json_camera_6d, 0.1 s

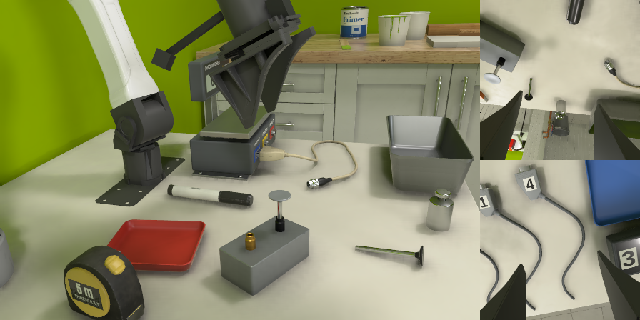R -16 160 42, -2 91 41, 31 -39 87, 75. L 23 -64 533, 43 89 16, 41 -35 84, 75. Camera 282, -4 -93 -37
{"right": {"position": [-0.016, 0.160, 0.042], "rotation": [-0.950, -0.148, 0.273, 0.310, -0.385, 0.869], "gripper": 0.075}, "left": {"position": [0.023, -0.064, 0.533], "rotation": [-0.805, 0.298, 0.512, 0.407, -0.351, 0.844], "gripper": 0.075}}

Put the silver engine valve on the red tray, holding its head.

{"right": {"position": [-0.016, 0.160, 0.042], "rotation": [-0.950, -0.148, 0.273, 0.310, -0.385, 0.869], "gripper": 0.075}, "left": {"position": [0.008, -0.045, 0.505], "rotation": [-0.735, 0.403, 0.546, 0.420, -0.362, 0.832], "gripper": 0.071}}
